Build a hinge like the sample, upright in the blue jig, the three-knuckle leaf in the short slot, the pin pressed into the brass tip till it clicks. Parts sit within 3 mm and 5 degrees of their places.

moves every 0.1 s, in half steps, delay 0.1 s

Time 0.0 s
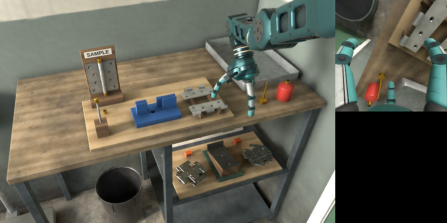C540 R558656455500600500469500595148t500416653i573542653m427542653e561574411

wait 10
R496500501500504500500t500506500i495497500m505497500
R491500502502510500500t500512500i490494500m510494500
R483498505502516500500t500511500i490494500m510494500
R474500505502524500500t500509500i491495500m509495500
R468498508504530501500t500506500i491495500m509495500
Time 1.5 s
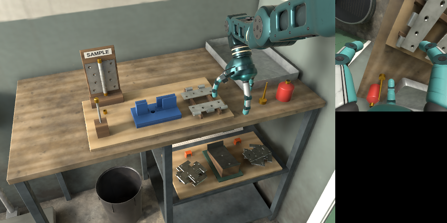C540 R554656456500600501480499598126t500428653i562536653m438536653e560571413

R464498507504534501500t500505500i491495500m509495500
R462498505504536503500t500505500i491495500m509495500
R462494507505536503500t500507500i491495500m509495500
R465494503505536503500t500508500i491495500m509495500
R465492503505536503500t500508500i490494500m510494500
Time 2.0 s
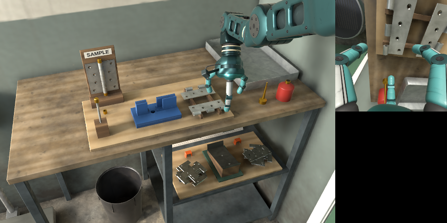C540 R545655457500600506512494599099t500438653i548528653m452528653e558574411

R465490501504536503500t500508500i490494500m510494500
R465488499504536503500t500508499i490494495m510494495
R465484499505536503500t500508500i490494490m510494490
R466482497505536505500t500508500i490494486m510494486
R466476495505536505500t500512495i490494488m510494488
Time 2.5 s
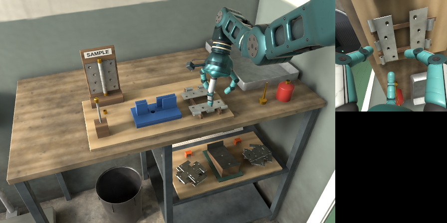C540 R535652458500600510544491589066t500451653i532518644m468518644e557582404

R467472493505536505500t500512491i490494493m510494493
R467468491505536505500t500511487i491495497m509495497
R467464491505536505500t500511488i491495499m509495499
R469458490505536505500t500510492i495497499m505497499
R469456490503536505500t500508497i495497500m505497500
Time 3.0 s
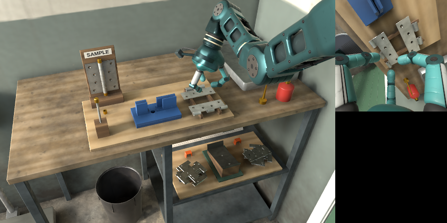C540 R527642456500599515571490570033t500470637i519511636m481511636e556590396

R472456488503532507500t500506499i496498500m504498500
R476458489503528507500t500505500
R484468491503520505500t500504500
R489478496502512502500t500506500
R494490499500506500500t500505500
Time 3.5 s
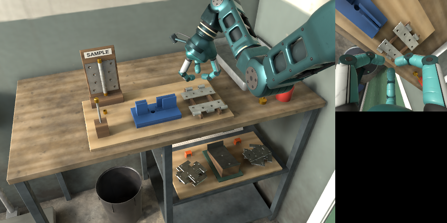C540 R521633453499599517585492552022t500478637i515509636m485509636e555593392

Rt500505500
Rt500503498i495497497m505497497
Rt500501500i499500500m501500500
B501500501
Rt500500501 B508500510
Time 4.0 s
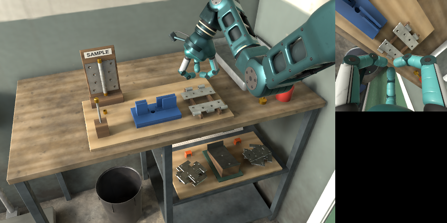C540 R521633453500599517585492551016t500482636i513508636m487508636e555593392

B520500526
B534501545
R494506507 B545502559
R492508509 B551503566
R493506505 B551503565
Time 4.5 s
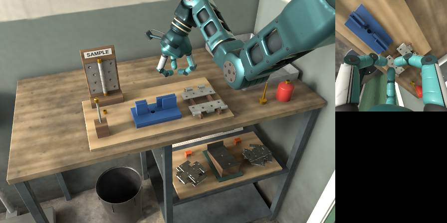C540 R494633459497599517576492564017t500483636i514508636m486508636e537593404

R496500497 B545502557
B534502544
R506494493 B520501526
hold
R509494498
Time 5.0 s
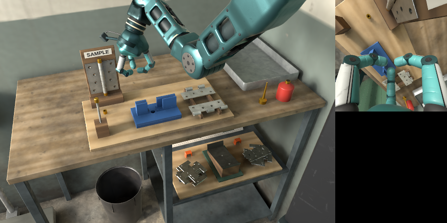C540 R470633461495599516566491574017t500483636i514508636m486508636e521593412

R509496498
hold
hold
hold
hold
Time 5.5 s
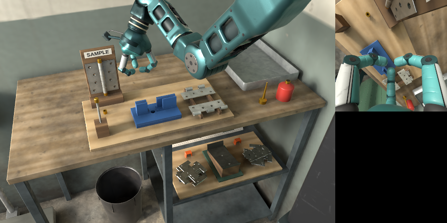C540 R471633461495599516567492574017t500483636i514508636m486508636e521593412

hold
hold
R502502500
R500514500e500514500
R498532500e500532500
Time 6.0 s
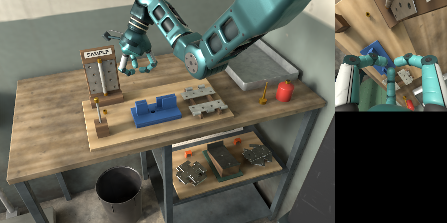C540 R471634461495599516567492574017t500483636i514508636m486508636e521594412

R498546500e500544500
R500554500e500546498
R502552500e500544498
R500544500e500542500
R500538502e500542502
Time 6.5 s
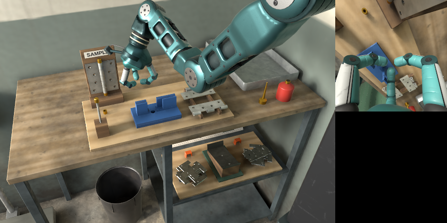C540 R471647461495599516567492574017t500483636i514508636m486508636e521605412

R500542500e500544500
R500542500e500544500
R500532500e498542502
R500516500e497526504
R500504500
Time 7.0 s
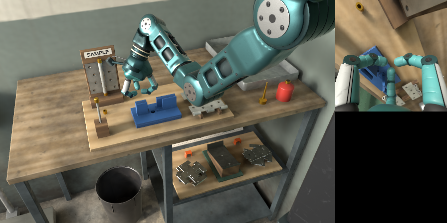C540 R471655461495599516567492574017t500483636i514508636m486508636e521615412

hold
hold
hold
R493502494
R484504491
R469508483498498500500
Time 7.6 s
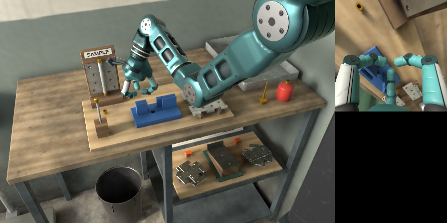C540 R470655460495599516567492574017t500483636i514508636m486508636e521615412

R455510479
R440514474496498497500
R430516474496498497500
R424516474494500499500
R425518479492500498500
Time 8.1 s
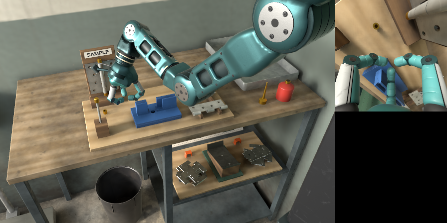C540 R456659454496599513565492575017t500483636i514508636m486508636e512611411

R434516485492500498500
R447512491494502499500
R464506497496502501500
R478504500496500501500
R490502500498500502500
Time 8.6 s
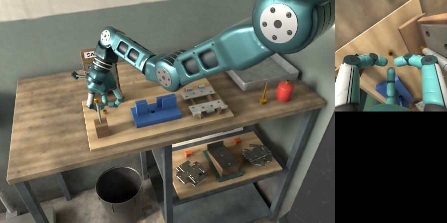C540 R442662451498600507566496575017t500483636i514508636m486508636e502601415

hold
hold
hold
R502504502
R499510504
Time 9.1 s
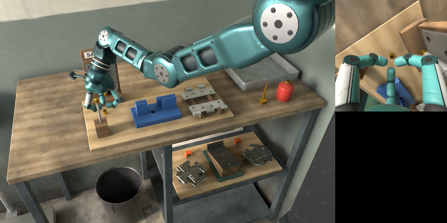C540 R442663451498600507566497575017t500483636i514508636m486508636e502601415

R499518506
R499522506
R500524502
R500520502
R500514500
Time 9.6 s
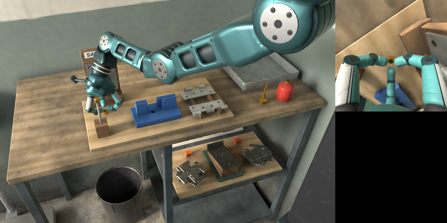C540 R441668452498600507566497575016t500483636i513508635m486508636e501598416

R500514500i502501501
hold
R499506504i504502502
hold
Rt500503500i501500502m502499500
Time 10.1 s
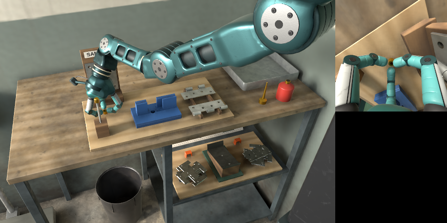C540 R441669452497600507566496575016t500483636i512507635m486508636e501598416

Rt500505500i498499502m504498500
Rt500505500
Rt500505500i497498501m504498500
Rt500505500i497498501m504498500
Rt500499500i496498501m500500499
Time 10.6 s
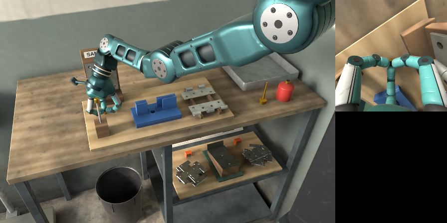C540 R441669452497600507566496575006t500489637i509505636m489506637e501598416

Rm500500499
Rt500502499i500500499m503498498
Rt500505498i498499498m505497497
Rt500507496i496498496m508496495
Rt500505497i496498497m506496496
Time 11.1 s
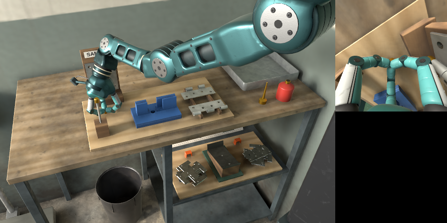C540 R441669452498600507566497575000t500491636i506503635m492505635e501598416

Rt500503498i497498498
Rt500501500i499499500m502499500
Rt500504501i498499502m498501501
hold
Rt500502500i500500501m500500501
Rt500502497i498499498m505497498
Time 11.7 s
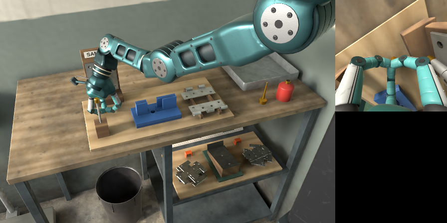C540 R441669452498600507566497575001t500492638i506503637m491505636e501598416

R500502500t500504496i495497496m508496496
R500500500t500506495i493496495m508495494
R500496500t500506496m507496495
R500494500502500500500t500505497i494497496m506497496
R500494500504500501500t500500498i498499498m502499497
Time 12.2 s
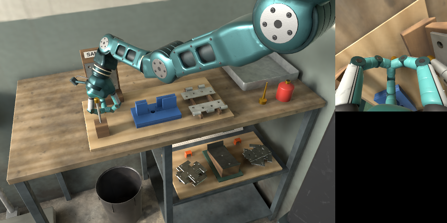C540 R441668452498600507566496575000t500492636i506503636m493504636e501599416

R500496500504500501500t500493500i506503500m495503500
R500498502505500503500t500488501i511506501m490506500
R500500502505500503500
R500500502506500501500t500494500i507504501
R500498502508500502500
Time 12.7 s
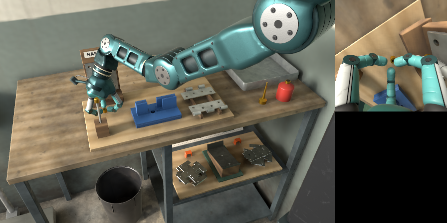C540 R441668453496599512566494575021t500481637i515509636m484509636e503602414

R500500502i503501501
R500500502504500501500i501501500
hold
hold
hold
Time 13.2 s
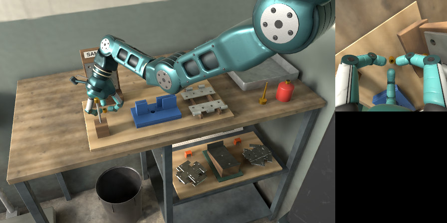C540 R441668453495599515566492574023t500480636i517510636m483510636e503604412

R500504500504500503500
R498508500507500504500
R500512498509500504500
R500512498508500502500
R501514496504500501500
R501514494
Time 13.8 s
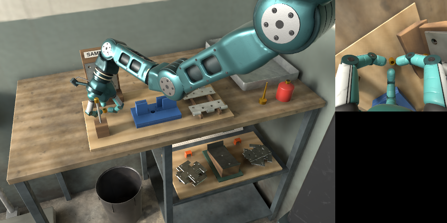C540 R441669453493597522567489574024t500480636i518510636m483510636e505608409

R504514491495500497500i499499500
R504514489489500496500t500503500i497499500m502499500
R504514489485500495500t500504500i496497500m503498500
R504514489483500493500
R503508495483500493500i497498501
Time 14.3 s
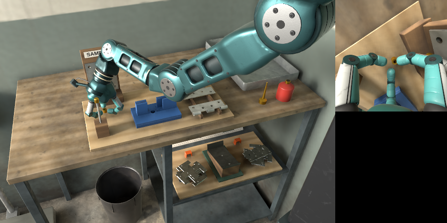C540 R441670451494598517567492574019t500483636i517510635m485509636e504606411

R504508491483500493500t500500499i500500501m502499499
R506506489483500494500t500502499i498499500m504498498
R506506489485500495500t500504497i496498499m506497496
R506504493487500495500t500504498
R503502495489500496500t500503499i497498500m504498498
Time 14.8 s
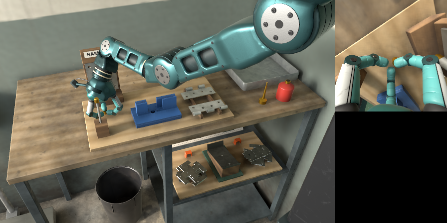C540 R442670449498600504566498575010t500487634i512507632m490506634e501599415

R502498498t500497503i503502505m495503504
Rt500496503
Ri505503506
Ri506503506m498501501
R500502500
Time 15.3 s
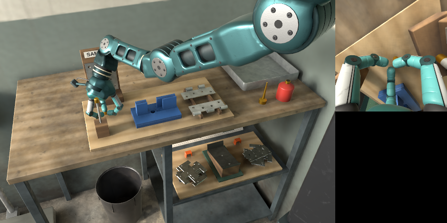C540 R442669448499600501566500575014t500484636i512507634m486508637e501598417

Ri506503505
hold
Ri506503505
hold
hold
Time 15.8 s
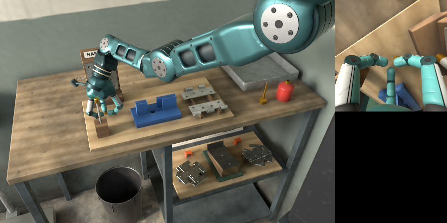C540 R442669449499600501566500575016t500484637i514508636m486508637e500598417

Ri505503504
hold
hold
hold
hold
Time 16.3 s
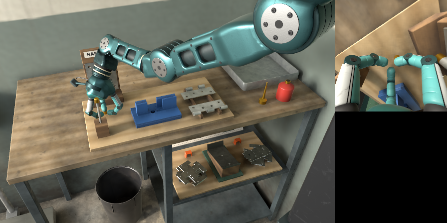C540 R442669449499600501566500575016t500484637i514508637m486508637e500598417

hold
R502506498
R503506496
R504506493
R506508489i503502503
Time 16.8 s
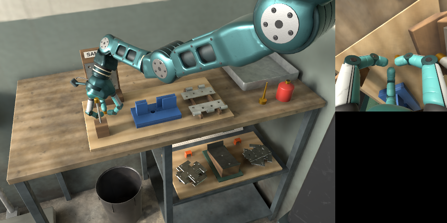C540 R442669448499600501566500575017t500484637i516509637m486508637e501599416

R507508487
R507508487
R505508487i501500502
R504508489i500500502
R504508491i499500502
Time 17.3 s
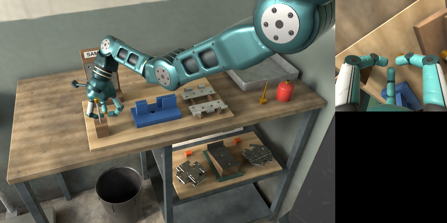C540 R443669446499600501567500575017t500484637i516509637m486508637e503603413

R504506493i500500502
hold
Ri500500501
hold
Ri501500500
